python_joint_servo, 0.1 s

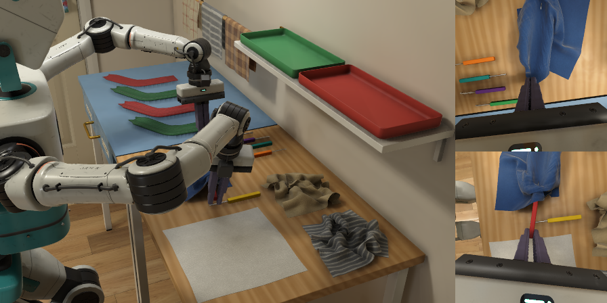R joints 110 47 -108 96 -63 76 -30, 473 -177 829, -5 29 -96, 96 -26 -13, 10. L joints 107 24 -106 72 -66 81 -46, 553 113 835, -1 -14 -99, -100 1 0, 2. Torso joints 198. Base. Camera 96 -1138 1554, 34 80 -50, 92 -39 0
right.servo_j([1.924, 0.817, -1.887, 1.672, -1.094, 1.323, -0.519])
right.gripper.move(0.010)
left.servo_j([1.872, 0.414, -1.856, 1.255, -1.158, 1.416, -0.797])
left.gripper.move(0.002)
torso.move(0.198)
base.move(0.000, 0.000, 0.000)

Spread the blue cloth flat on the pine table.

right.servo_j([1.943, 0.852, -1.893, 1.737, -1.145, 1.291, -0.493])
right.gripper.move(0.000)
left.servo_j([1.872, 0.412, -1.857, 1.254, -1.159, 1.417, -0.796])
